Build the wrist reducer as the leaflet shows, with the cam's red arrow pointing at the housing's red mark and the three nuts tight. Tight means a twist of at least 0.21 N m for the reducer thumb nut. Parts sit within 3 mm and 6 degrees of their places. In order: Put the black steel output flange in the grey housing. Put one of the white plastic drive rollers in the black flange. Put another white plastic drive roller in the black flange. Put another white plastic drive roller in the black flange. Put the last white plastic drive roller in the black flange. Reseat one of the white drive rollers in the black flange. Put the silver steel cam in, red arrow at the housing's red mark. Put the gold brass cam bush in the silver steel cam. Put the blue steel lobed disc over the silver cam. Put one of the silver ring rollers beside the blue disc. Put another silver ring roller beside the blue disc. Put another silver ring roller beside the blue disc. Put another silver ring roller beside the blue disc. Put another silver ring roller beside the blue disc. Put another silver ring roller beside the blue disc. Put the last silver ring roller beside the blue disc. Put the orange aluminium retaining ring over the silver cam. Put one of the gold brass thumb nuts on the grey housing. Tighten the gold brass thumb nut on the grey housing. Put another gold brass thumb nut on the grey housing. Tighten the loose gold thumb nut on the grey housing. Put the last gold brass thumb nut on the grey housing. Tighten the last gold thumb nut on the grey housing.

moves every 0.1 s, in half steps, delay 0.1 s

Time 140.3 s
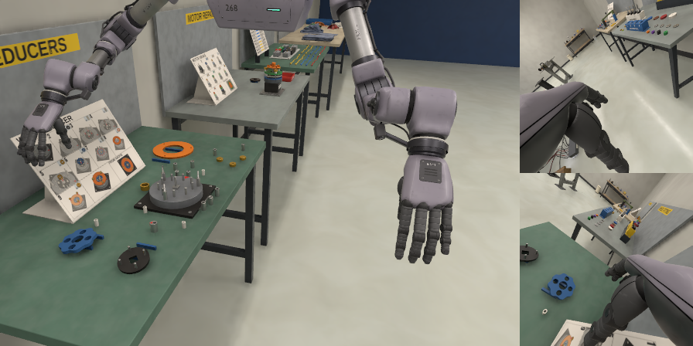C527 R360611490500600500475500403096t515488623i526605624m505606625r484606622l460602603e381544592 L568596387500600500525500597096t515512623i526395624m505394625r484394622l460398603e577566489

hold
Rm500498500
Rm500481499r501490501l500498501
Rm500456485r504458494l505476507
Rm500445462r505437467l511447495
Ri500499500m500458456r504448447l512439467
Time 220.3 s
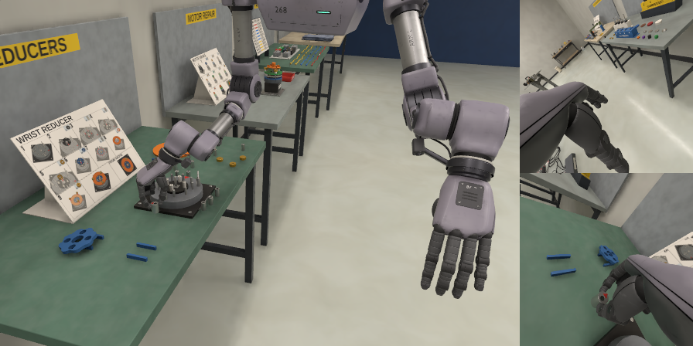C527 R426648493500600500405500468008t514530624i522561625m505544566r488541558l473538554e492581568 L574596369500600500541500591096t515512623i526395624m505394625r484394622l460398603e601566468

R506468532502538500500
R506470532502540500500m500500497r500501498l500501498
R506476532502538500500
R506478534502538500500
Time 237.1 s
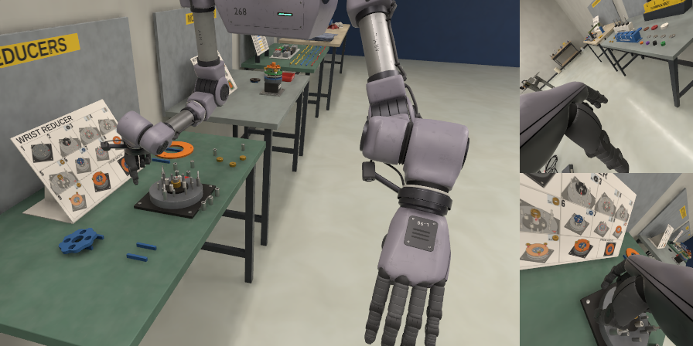C527 R407639511500600498465501594022t515521624i523572625m505543574r489540566l473538559e464580552 L548596346500600500541500591096t515512623i526395624m505394625r484394622l460398603e574566444

hold
R499498498500498500500t500499500i500501500
R492492490498492500500t500495500i500504500
R483486477499484498500t500492500i501508500
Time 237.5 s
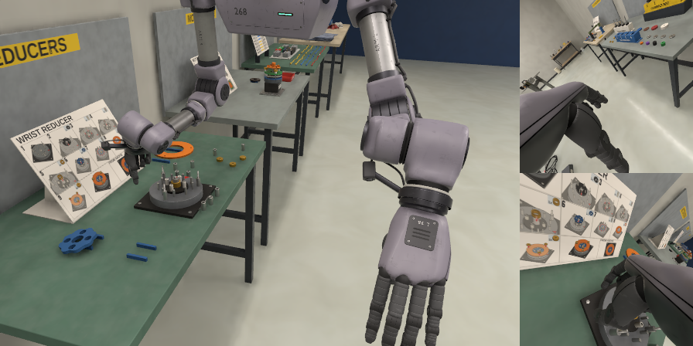C527 R406638510500600498462502593024t515520624i523573625m505543574r489540566l473538559e464580552 L548596346500600500541500591096t515512623i526395624m505394625r484394622l460398603e574566444

R472494464499476498500t500489500i501510500
R464506454497468495500t500489500i501511500
R463514450495464495500t500489500i501511500
R461516449495462495500t500489500i501511500
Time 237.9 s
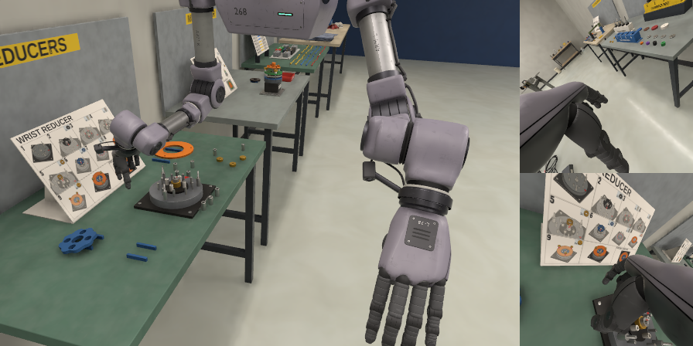C527 R400638502504600497446505584041t515508624i524585626m505543574r489540566l473538559e461581549 L548596345500600500541500591096t515512623i526395624m505394625r484394622l460398603e574566444

R461520449497462495500t500488500i501511500
R461522449497464495500t500488500i501511500
R462522447497464495500i501508500
R462524447498464493500
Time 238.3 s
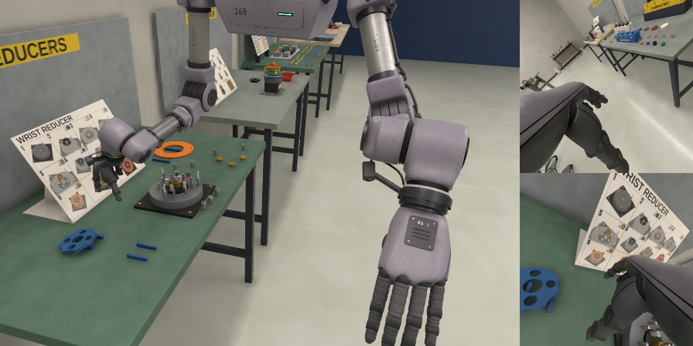C527 R392643491509600496425509566064t515493624i525600626m505543574r489540566l473538559e455582543 L548596345500600500541500591096t515512623i526395624m505394625r484394622l460398603e574566444

R461526449498464493500
R461526449497464495500
R461528449499462496500
R461530449500464494500
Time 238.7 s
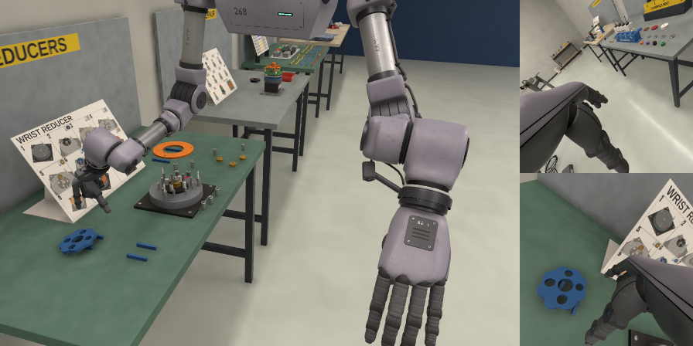C527 R383649478515599500409514539066t515491624i526602626m505543574r489540566l473538559e446581533 L548596345500600500541500591096t515512623i526395624m505394625r484394622l460398603e574566444

R463534450500466494500
R467534457499470496500
R479532470499478498500
R489528485500488500500
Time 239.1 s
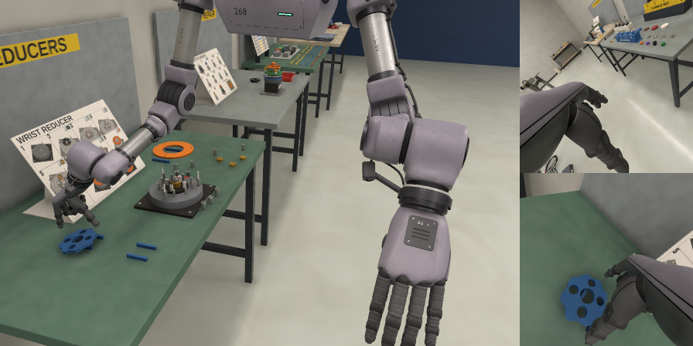C527 R376656469519598504403518518066t515491624i526602626m505543574r489540566l473538559e440579524 L548596345500600500541500591096t515512623i526395624m505394625r484394622l460398603e574566444

R497518495500496500500
R500506498
hold
hold
R502514499
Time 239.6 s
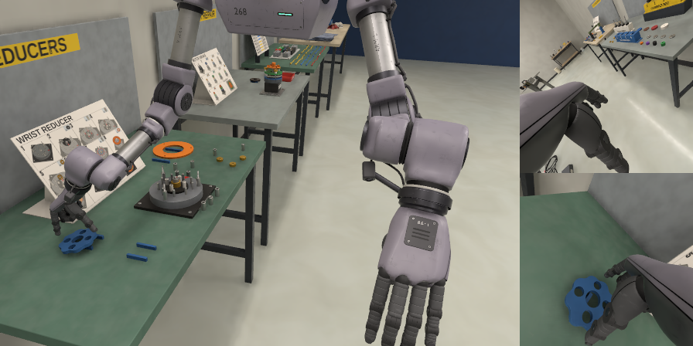C527 R376659468519598504403518516066t515491624i526602626m505543574r489540566l473538559e439578522 L548596345500600500541500591096t515512623i526395624m505394625r484394622l460398603e574566444

R505528497
R503532497
R500528498
R500514500
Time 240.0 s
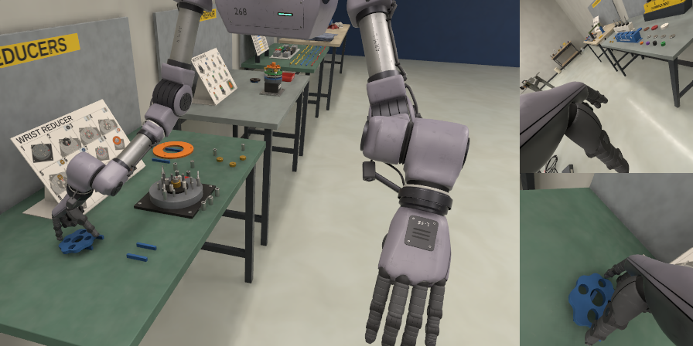C527 R376664468519598504403518517066t515491624i526602626m505543574r489540566l473538559e438577519 L548596345500600500541500591096t515512623i526395624m505394625r484394622l460398603e574566444

hold
R500500500
hold
Rt500502500
Rt501505500i500496500
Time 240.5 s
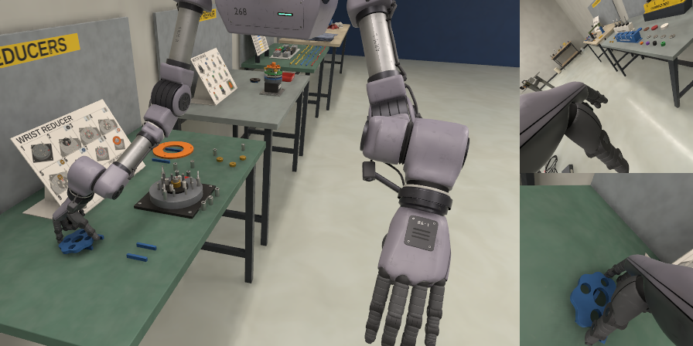C527 R376665468519598504403518517066t515492624i526602626m505543574r489540566l473538559e438577518 L548596345500600500541500591096t515512623i526395624m505394625r484394622l460398603e574566444

hold
Rt501500500i500498500
Rt500505501i500498501
Rt500507502i500496502m500500497r500500497l500500498
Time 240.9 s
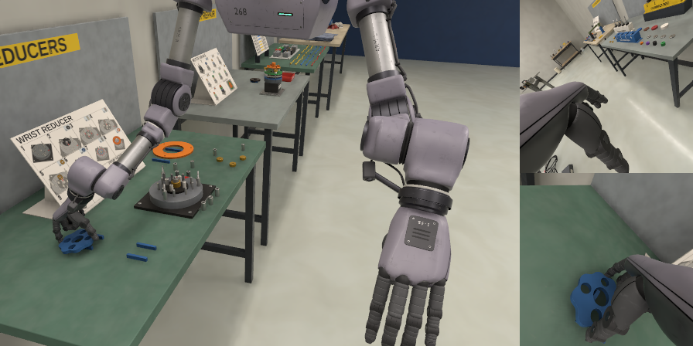C527 R376666468519598504403518517063t515493624i525600625m505543574r489540566l473538559e438577518 L548596345500600500541500591096t515512623i526395624m505394625r484394622l460398603e574566444

Rt500509501i500494501
R500502502t500507501i500494501m500500497r500500497l500500497
R500504502m500500497r500500497
Rt500507501m500500497l500500498
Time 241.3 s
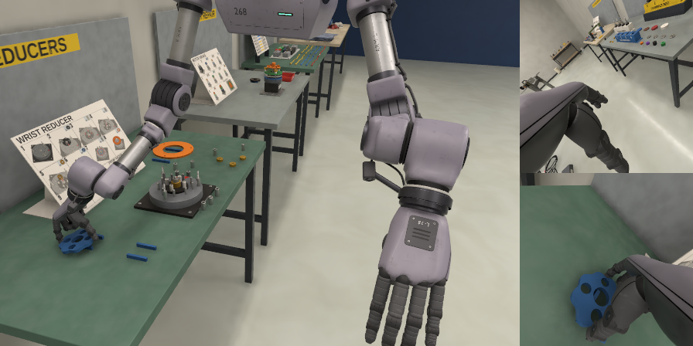C527 R376666468519598504403518517061t515495624i525599626m505544571r489540563l473538556e439577518 L548596345500600500541500591096t515512623i526395624m505394625r484394622l460398603e574566444

R500504500m500500497r500501498l500501498
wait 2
R501504502t501511502i500492502r500501499
Rt501524501i498479502
R501502502t502539499i497463500m500501499l500500499
R501500502t503545497i497457498m500501498r500501498l500501498
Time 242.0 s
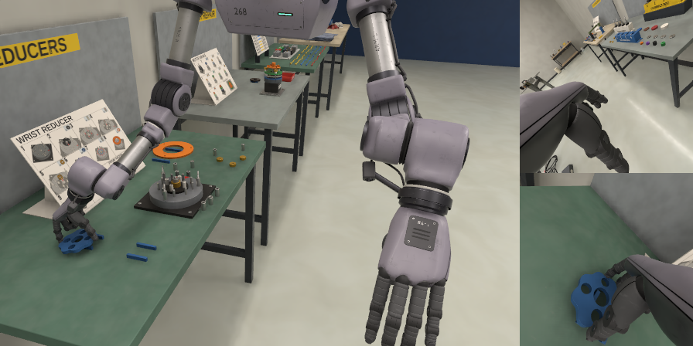C527 R376666467518598504403517517060t514496624i525598626m505544567r488542559l473539554e439577518 L548596345500600500541500591096t515512623i526395624m505394625r484394622l460398603e574566444

R501498502m500500497r500501497
R501492502500498500500m500500497l500501498
R504474507500492500500
R509456513500484500500r500500499
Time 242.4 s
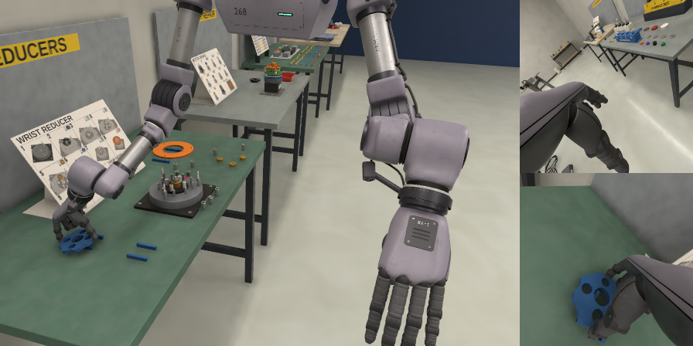C527 R376664468518598504403518515058t513498625i525598626m505544564r488543557l472540552e439578521 L548596345500600500541500591096t515512623i526395624m505394625r484394622l460398603e574566444

R517452521500474502500
R521452522500466502500
R524458527500462502500t507543497m500501499
R524470527498462501500
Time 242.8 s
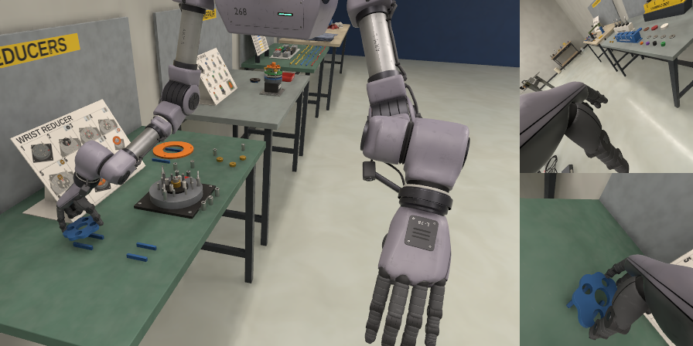C527 R381654473516598508402517494058t511498624i525598626m505544563r488543556l472540551e445581536 L548596345500600500541500591096t515512623i526395624m505394625r484394622l460398603e574566444

R524476527498462501500
R524478527498464501500
R524478527498464501500t507543497
R524480529498464501500
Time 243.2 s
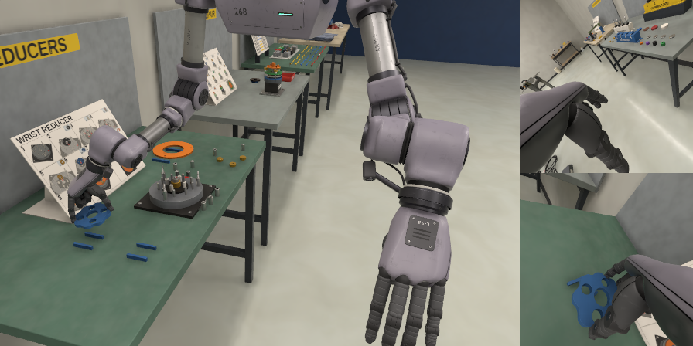C527 R386650478512599510406515470059t512498625i525598626m505545562r488543556l472540551e448581546 L548596345500600500541500591096t515512623i526395624m505394625r484394622l460398603e574566444

R524482529498462501500
R524484529498462501500
R526484529498462501500
R526486529498462501500
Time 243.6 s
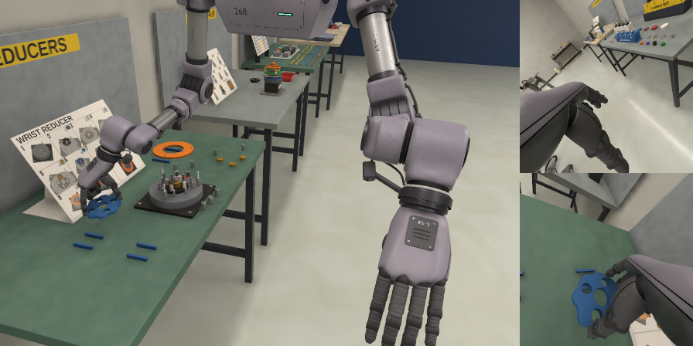C527 R391646484508599512418513444059t514498625i525598626m505545562r488543556l472540551e451579560 L548596345500600500541500591096t515512623i526395624m505394625r484394622l460398603e574566444

R524486529498464501500
R524486529498464500500
R524488529496462499500
R526488529496462499500
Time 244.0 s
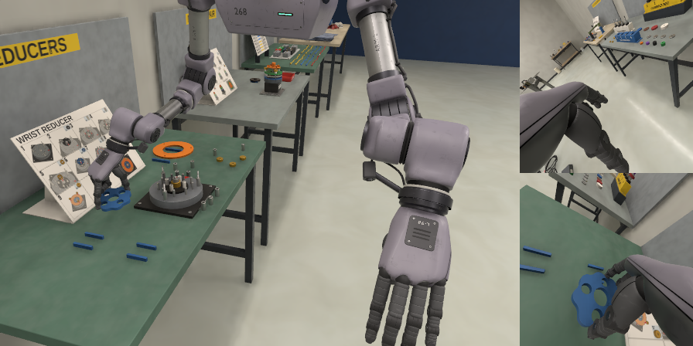C527 R396644491503599512437511423059t514498625i525598626m505545562r488543556l472540551e451575572 L548596345500600500541500591096t515512623i526395624m505394625r484394622l460398603e574566444

R525488531498464500500t507543496i496457497
R524490529498464500500
R523490531496462499500
R524490529496462499500
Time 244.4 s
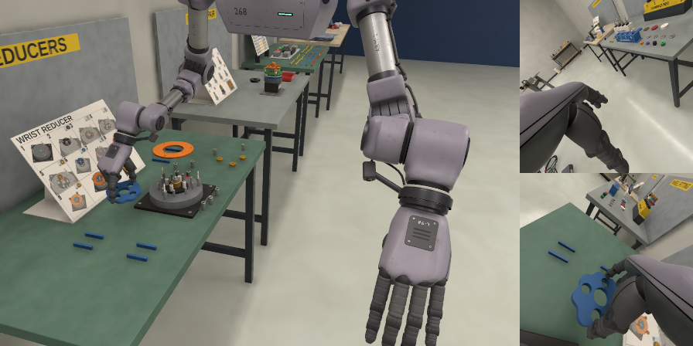C527 R403642498499600510465509407059t515497625i525598626m505545562r488543556l472540551e447567586 L548596345500600500541500591096t515512623i526395624m505394625r484394622l460398603e574566444

R524492529498464500500
R526492529499462498500
R525492531497462497500
R523492531497462497500
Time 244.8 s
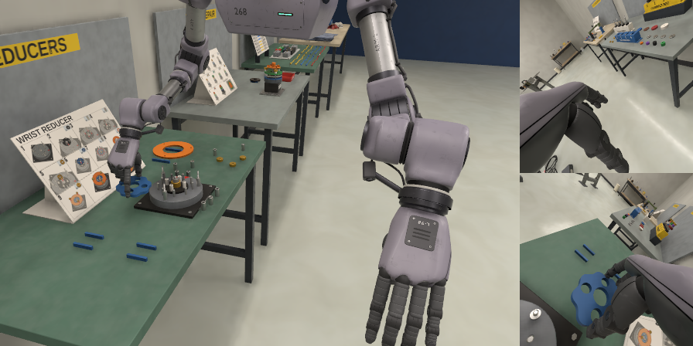C527 R408640504497600508493507401059t516497625i525598626m505545562r488543556l472540551e441559594 L548596345500600500541500591096t515512623i526395624m505394625r484394622l460398603e574566444

R523494531499462498500
R524494529499462498500
R524494529497464497500
R523496531497464497500
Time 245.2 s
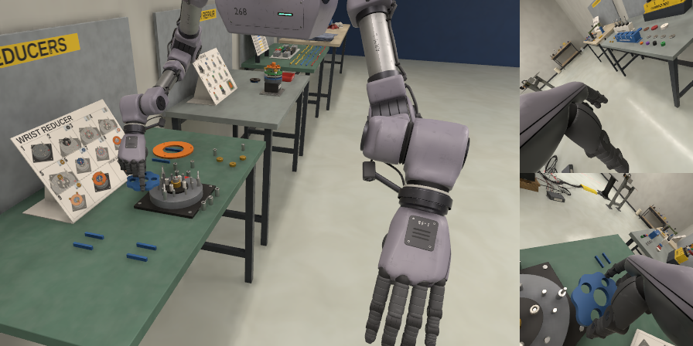C527 R414639511496600504522505402059t516497625i525598626m505545562r488543556l472540551e433552599 L548596345500600500541500591096t515512623i526395624m505394625r484394622l460398603e574566444

R523498531499462498500t504544497
R524496529499462496500
R525498531499462496500
R523500531499462498500
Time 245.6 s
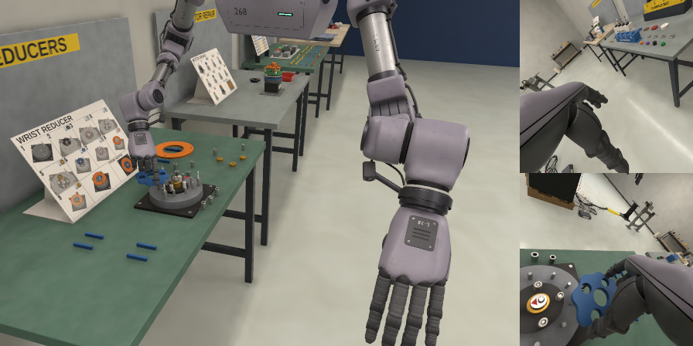C527 R419639517497600501548503412059t514497625i525597626m505545562r488543556l472540551e427545601 L548596345500600500541500591096t515512623i526395624m505394625r484394622l460398603e574566444

R524500529499462498500
R524500529501462496500
R523504531501462496500
R524506529501464496500
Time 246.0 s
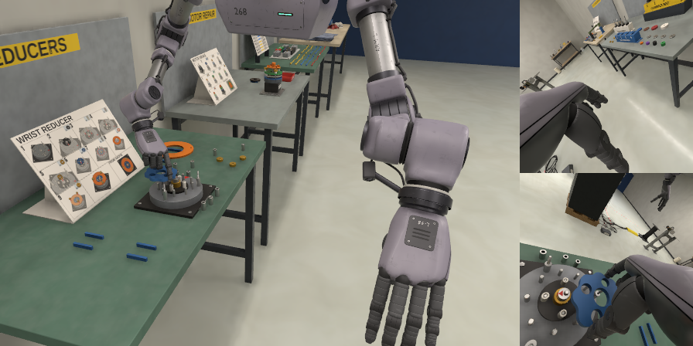C527 R424639524498600500571501430059t514497625i525597626m505545562r488543556l472540551e424543601 L548596345500600500541500591096t515512623i526395624m505394625r484394622l460398603e574566444

R524508529501462496500
R522512528499462496500
R522522528500464498500
R520528526500468498500
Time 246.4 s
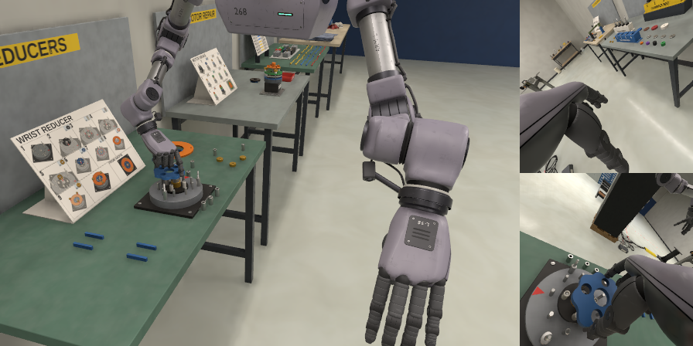C527 R429642530500600499588499453059t514497625i525597626m505545562r488543556l472540551e427547600 L548596345500600500541500591096t515512623i526395624m505394625r484394622l460398603e574566444

R515532514500480498500
R504530507500490498500
R501518502
hold
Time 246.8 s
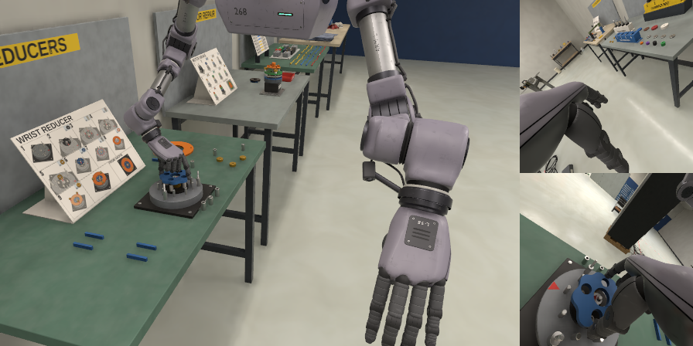C527 R432649533502600499594498465059t514497625i525597626m505545562r488543556l472540551e433553597 L548596345500600500541500591096t515512623i526395624m505394625r484394622l460398603e574566444

hold
hold
hold
R500500502504502499500
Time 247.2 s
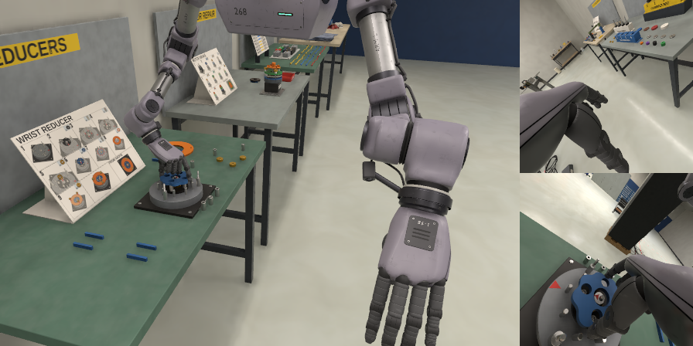C527 R432649533502600499594498465059t514497625i525597626m505545562r488543556l472540551e433553597 L548596345500600500541500591096t515512623i526395624m505394625r484394622l460398603e574566444

R498502501506502500500
R498502500
R498504500502500500500
hold
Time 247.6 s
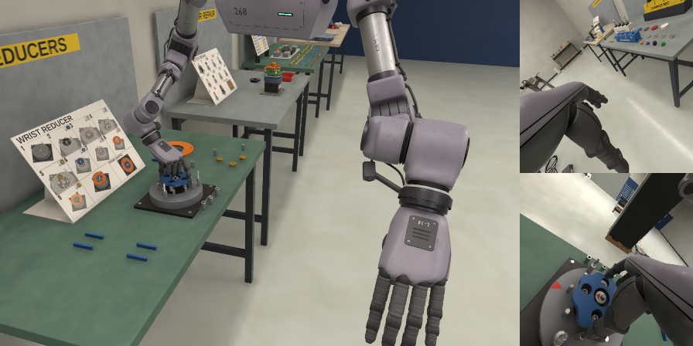C527 R432650533502600502593499465059t514497625i525597626m505545562r488543556l472540551e434555596 L548596345500600500541500591096t515512623i526395624m505394625r484394622l460398603e574566444

R500502500
R500504502
R500504500
R500502500t507545496
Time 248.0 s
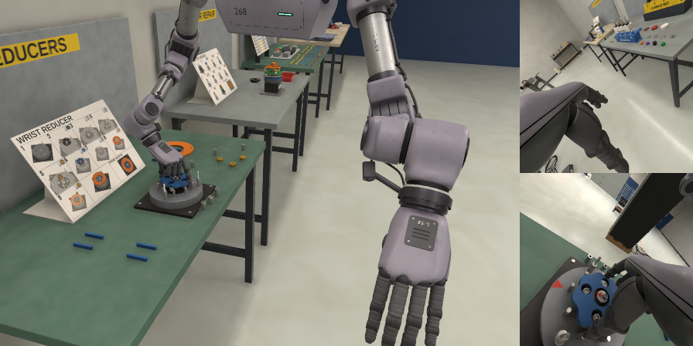C527 R432652533502600502594499465059t514497624i525597626m505545562r488543556l472540551e435555596 L548596345500600500541500591096t515512623i526395624m505394625r484394622l460398603e574566444

hold
hold
hold
hold
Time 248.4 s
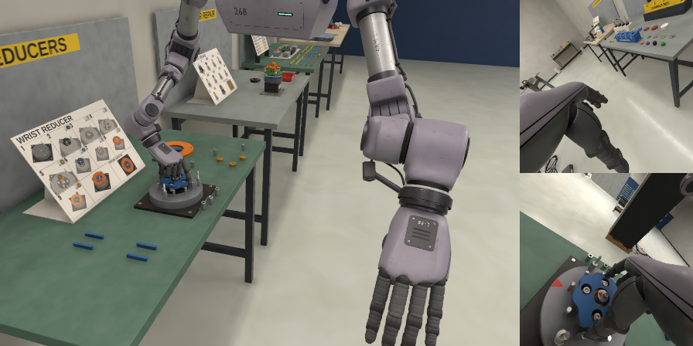C527 R432652533502600502594499465059t514497624i525597626m505545562r488543556l472540551e435556595 L548596345500600500541500591096t515512623i526395624m505394625r484394622l460398603e574566444

R500498502
hold
hold
R501498504500502498500
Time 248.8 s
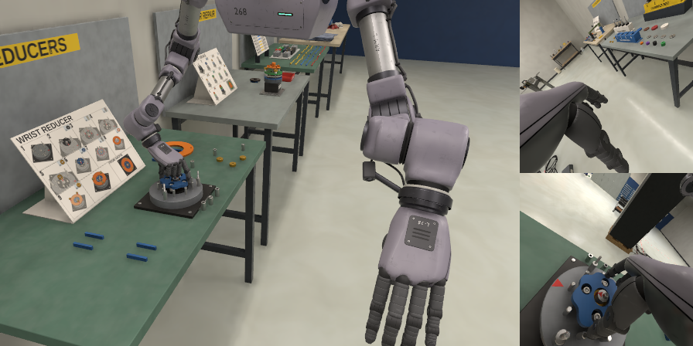C527 R432652533502600502594499465059t514497624i525597626m505545562r488543556l472540551e435556595 L548596345500600500541500591096t515512623i526395624m505394625r484394622l460398603e574566444

hold
R501504502
R501510502t509544497
R501516504
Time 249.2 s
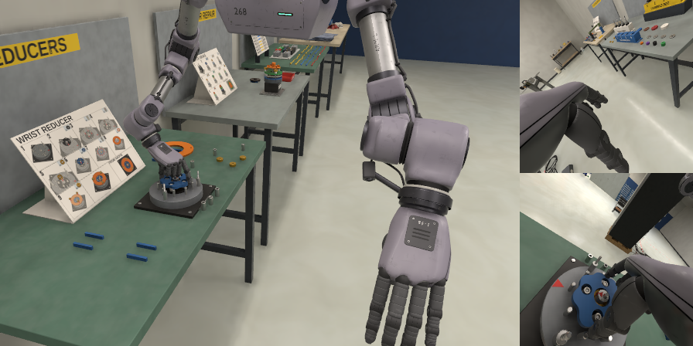C527 R432652533502600502593499464059t513497624i525597626m505545562r488543556l472540551e435556595 L548596345500600500541500591096t515512623i526395624m505394625r484394622l460398603e574566444

R501520504
R501514504
hold
hold
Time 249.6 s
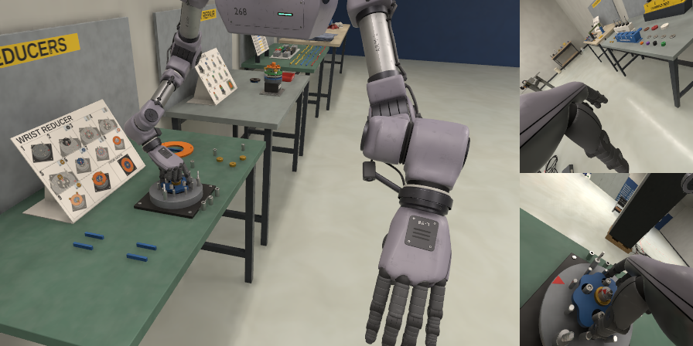C527 R432656533503600502593498464059t513498625i525597626m505545562r488543556l472540551e437559593 L548596345500600500541500591096t515512623i526395624m505394625r484394622l460398603e574566444

R499502506t507533500i496468501
Rt503511502i499489502
R500496506t500499500i500501500
R503474505500500500500
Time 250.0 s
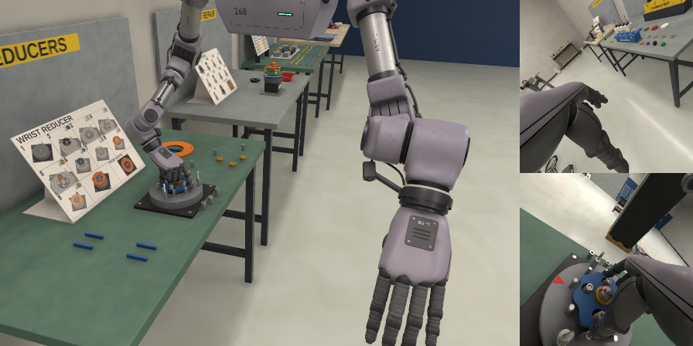C527 R432656533502600502593499464060t513497625i525599626m505545562r488543556l472540551e437558593 L548596345500600500541500591096t515512623i526395624m505394625r484394622l460398603e574566444

R509448498500498500500t501499500
R534442480500490500500i500501500
R561458453498480501500t501498500m500499503r500499503l500499502
R578488437498476501500t501497500i500501500m500498507r500498506l500499504
